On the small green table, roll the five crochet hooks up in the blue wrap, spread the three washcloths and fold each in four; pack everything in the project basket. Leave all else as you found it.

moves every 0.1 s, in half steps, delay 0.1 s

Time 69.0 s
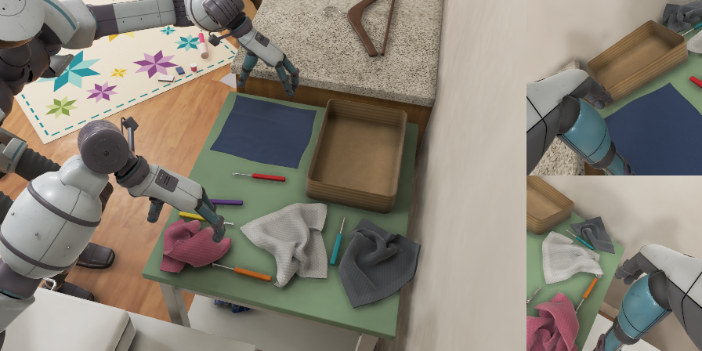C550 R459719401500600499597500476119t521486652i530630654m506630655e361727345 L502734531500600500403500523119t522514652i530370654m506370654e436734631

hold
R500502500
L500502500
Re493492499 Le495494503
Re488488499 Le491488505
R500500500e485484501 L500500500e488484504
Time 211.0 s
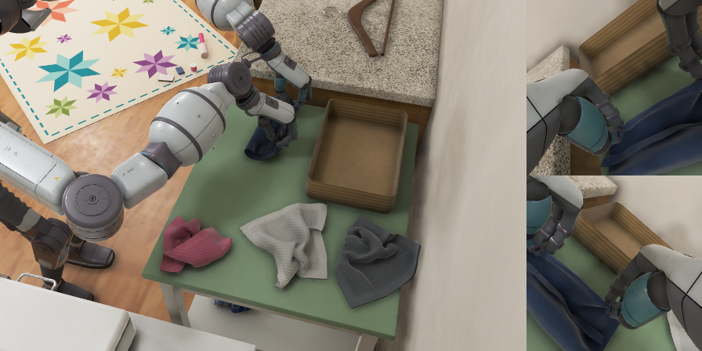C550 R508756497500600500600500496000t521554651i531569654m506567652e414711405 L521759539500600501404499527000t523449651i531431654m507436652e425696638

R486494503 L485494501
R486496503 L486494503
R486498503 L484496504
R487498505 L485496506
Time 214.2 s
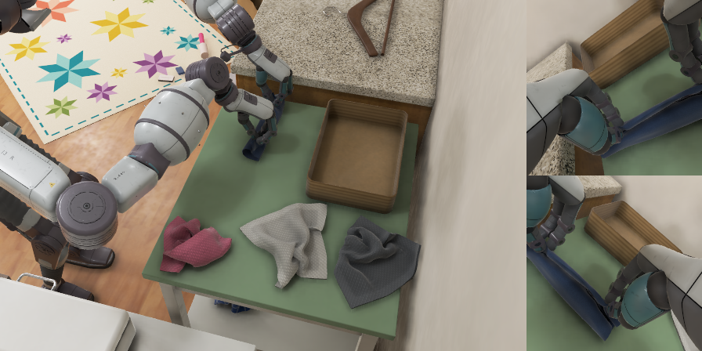C550 R494755500500600500600500496000t521554651i531569654m506567652e411712402 L507756543500600500404500526000t523449651i531431654m507436652e418693646

R486506503 L488500502
R487506505500500500500 L488502504
R488506504 L488502504
R486508503 L488504502
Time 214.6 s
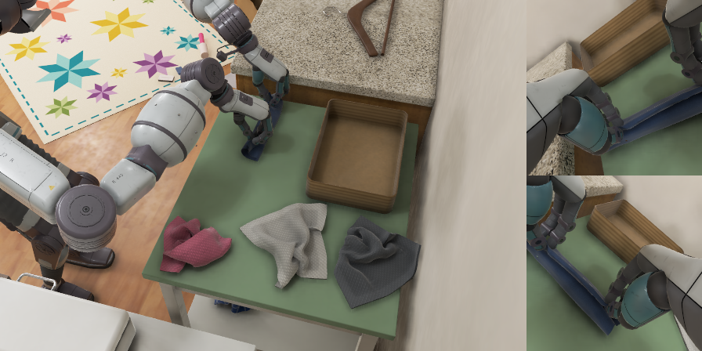C550 R492756501500600500600500496000t521554651i531569654m506567652e410714401 L504756543500600500404500527000t523449651i531431654m507436652e417693648

R488506502 L488502502
R490504503 L490502503
R494502501 L495502503
R496502500
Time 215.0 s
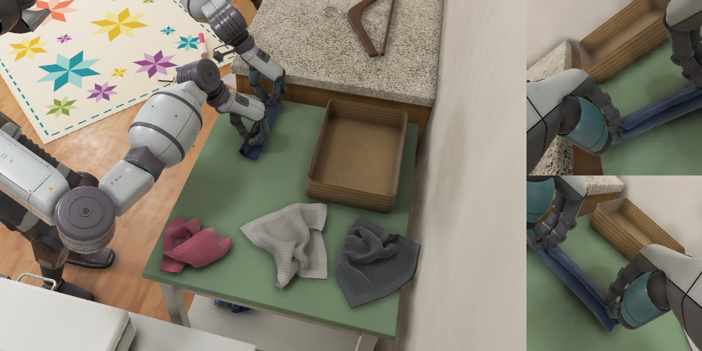C550 R489757502500600500600500496000t521554651i531569654m506567652e409715401 L502757544500600500404500526000t523449651i531431654m507436652e415693649

hold
R500500500
hold
hold
hold
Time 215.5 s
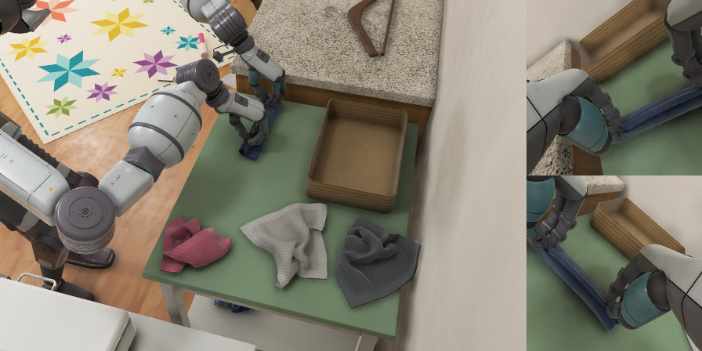C550 R489757501500600500600500496000t521554651i531569654m506567652e409715401 L502757544500600500404500527000t523449651i531431654m507436652e415693649

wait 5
L498500501
R498502501 L496500500
R496502500 L494502501
R494504501 L494504501
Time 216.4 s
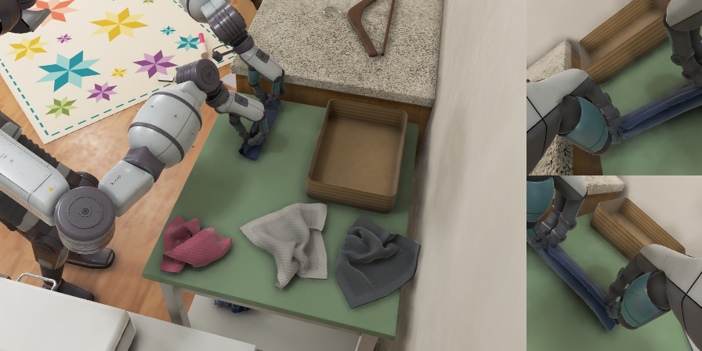C550 R489758502500600500600500496000t521554651i531569654m506567652e409715401 L501757544500600500404500527000t523449651i531431654m507436652e415693649

R494504501 L492504502
R492504502 L492504502
R494502501 L495502503
R496502502 L496502502
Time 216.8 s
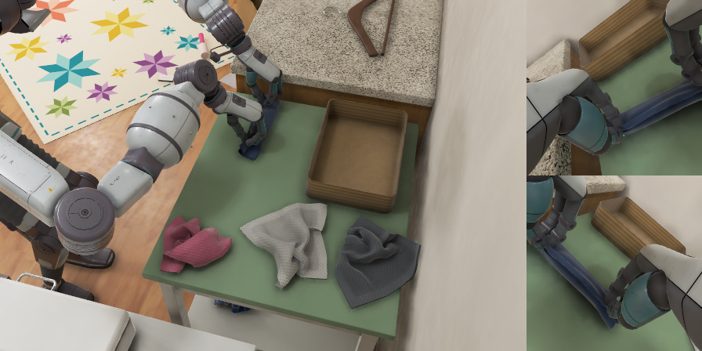C550 R487758502500600500600500496000t521554651i531569654m506567652e409716400 L500758544500600500404500527000t523449651i531431654m507436652e414693650

hold
hold
hold
hold
Rt503518492i498486494m500497498
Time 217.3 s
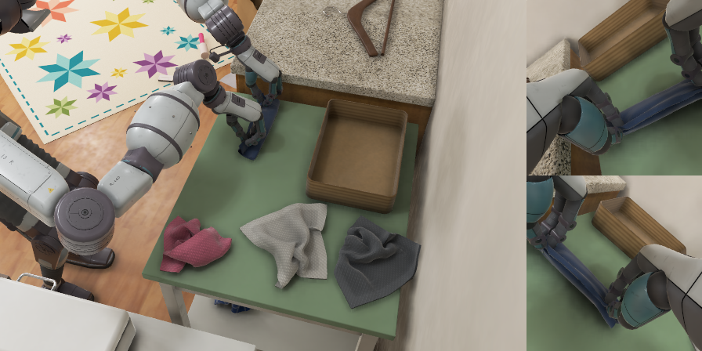C550 R487759502500600500600500496000t521554651i531569654m506567652e409716400 L499758544500600500404500527000t523449651i531431654m507436652e414693650

R502498499t501501498i498499498m500506500
Rt500483502i499512501m500516502
R502498499t501476503i500517501m500517502
Rt501477503i500516502m500513502
R502498499t500489501i500507501
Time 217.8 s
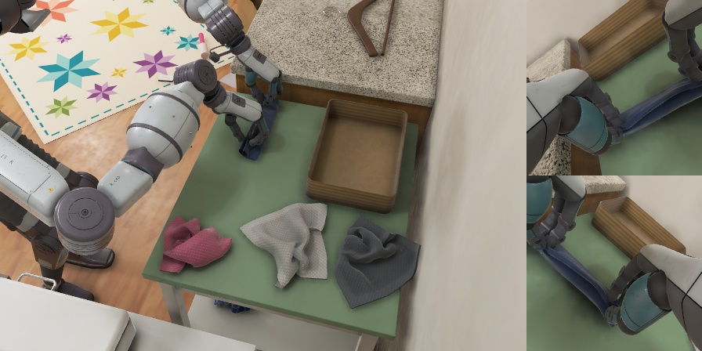C550 R487758502500600500600500496010t521546651i530575654m506578653e409716400 L500758544500600500404500527000t523449651i531431654m507436652e414693650

R502498499i500502500
R502498499
R502498499
hold
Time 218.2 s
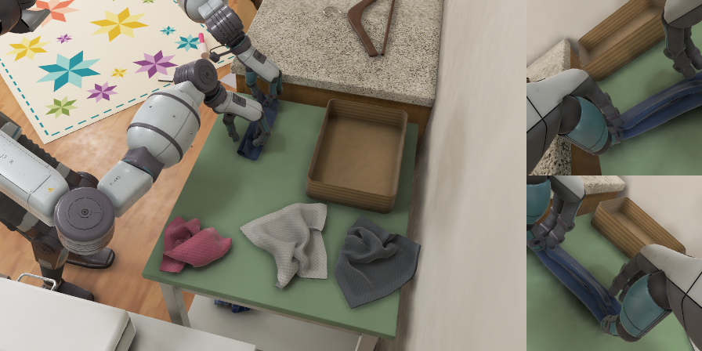C550 R487758502500600500600500496037t521529653i530586655m506586655e409715400 L500758544500600500404500527000t523449651i531431654m507436652e414693650

R502498499
R503498501
hold
R500498500
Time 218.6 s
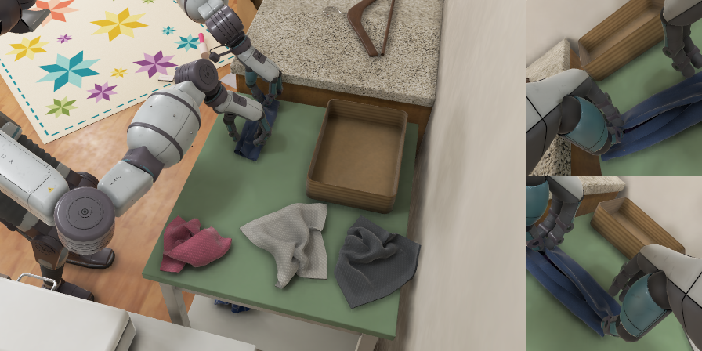C550 R488758502500600500600500496037t521529653i530587655m506586655e409715400 L499758544500600500404500527000t523449651i531431654m507436652e414693650

hold
hold
hold
R500498500 L502496499
R499494498 L505494497500502500500
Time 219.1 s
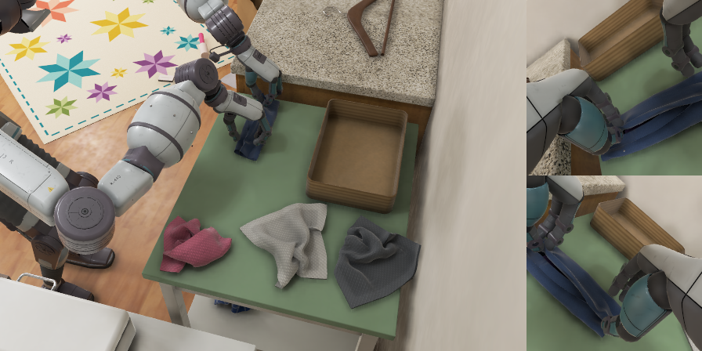C550 R488757502500600500600500496037t521529653i530587655m506586655e409715400 L499758544500600500404500527000t523449651i531431654m507436652e414693650

R498490496 L510490497
R498488496 L512488496
R498488496 L513486495
R496488497 L513486495
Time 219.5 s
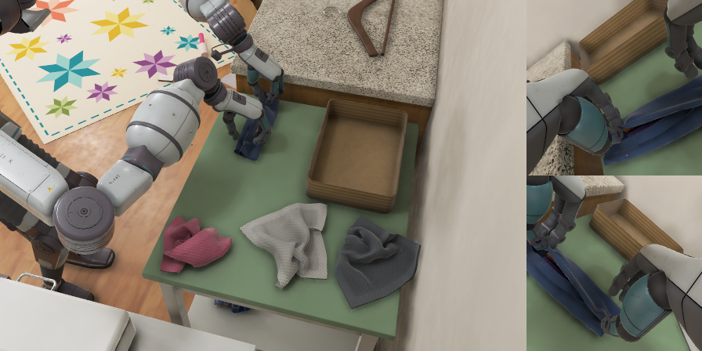C550 R488755501500600500600500496037t521529653i530587655m506586655e409714400 L501756544500600500404500527000t523449651i531431654m507436652e415693649

R495488496 L513488495
R495488496 L516490496e510492493
R496488497 L518492495
R498486496 L518492495
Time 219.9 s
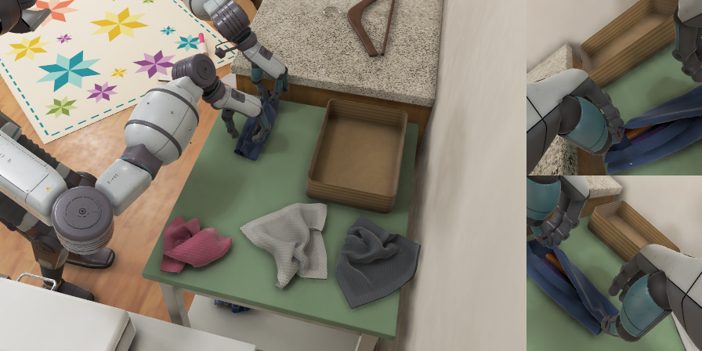C550 R487753500500600500600500496037t521529653i530587655m506586655e409713399 L504754543500600500404500527000t523449651i531431654m507436652e417692648

R500488496 L516494496
R502488495t500503500i500498500m500498500 L518494495
R502488495m500499500 L518496495
R503488494t501510498i500494499m500497499 L518496495
